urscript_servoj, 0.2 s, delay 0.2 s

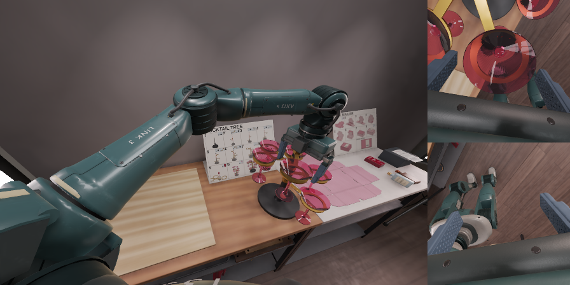R joints 145 72 -97 139 -43 106 -107, 216 -250 472, 0 0 -100, 0 -100 0, 110. L joints 101 -3 -97 58 -77 90 25, 521 -59 344, 1 0 -100, -58 -81 0, 110. Torso joints 495. Base. Head 25 34. Camera 110 38 661, 75 35 -56, 43 -90 0
servoj([2.5379, 1.2536, -1.6909, 2.4193, -0.7530, 1.8497, -1.8734]) # right
rq_move(0) # right
servoj([1.7666, -0.0550, -1.6858, 1.0069, -1.3446, 1.5648, 0.4324]) # left
rq_move(0) # left
set_torso([0.495])
set_base([0.000, 0.000, 0.0000])
set_head([0.4398, 0.5999])

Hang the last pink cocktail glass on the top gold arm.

servoj([1.8726, 0.0923, -1.6263, 1.1972, -1.2862, 1.6495, 0.4906]) # left
